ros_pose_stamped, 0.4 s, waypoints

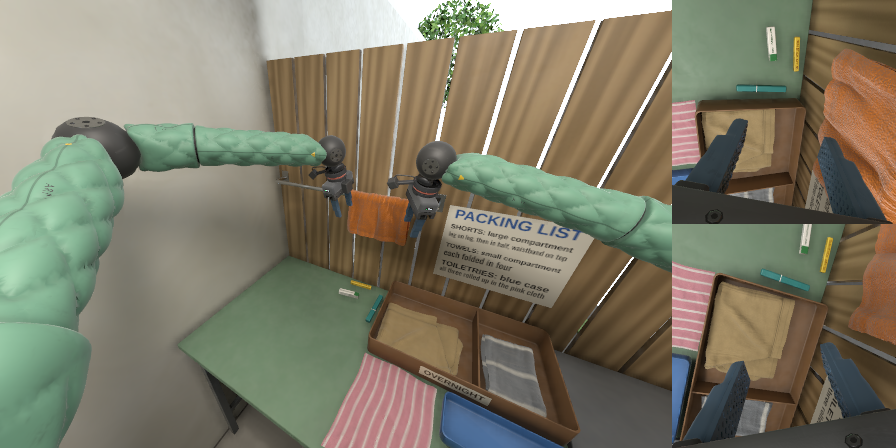R 787 -47 507, 23 12 -97, 93 26 25, 59. L 868 177 507, 25 -14 -96, 88 -37 29, 59. Base. Camera 156 24 819, 86 22 -46, 25 -97 0
right_pose: {position: {x: 0.7866, y: -0.0474, z: 0.5070}, orientation: {x: 0.598, y: 0.791, z: 0.117, w: 0.055}}
right_gripper: {position: 0.0591}
left_pose: {position: {x: 0.8675, y: 0.1770, z: 0.5070}, orientation: {x: 0.826, y: 0.545, z: 0.065, w: 0.131}}
left_gripper: {position: 0.0588}
base: {forward: 0.0000, left: 0.0000, turn_left: 0.000}

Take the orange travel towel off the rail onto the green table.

right_pose: {position: {x: 0.8685, y: -0.0166, z: 0.5825}, orientation: {x: 0.731, y: 0.649, z: 0.203, w: 0.052}}
left_pose: {position: {x: 0.9289, y: 0.1796, z: 0.5825}, orientation: {x: 0.785, y: 0.593, z: 0.064, w: 0.167}}
